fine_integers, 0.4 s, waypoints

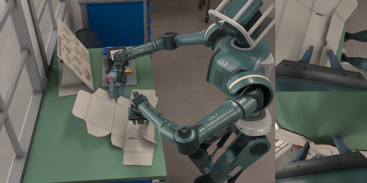R 586 -155 893, 14 66 -74, -48 -61 -63, 80. L 467 43 890, -3 -38 -92, -100 5 1, 51. Base. Camera 500 1213 2044, -1 -77 -64, -100 5 -3
58562,-15477,89288,-23123,6591,636,8024,46711,4337,89008,19500,-20429,3799,5089,0,0,0

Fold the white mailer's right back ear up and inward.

56775,-13633,90181,-24384,6134,1185,7120,46824,4472,87432,19626,-20559,3854,5044,-15,-6,-2
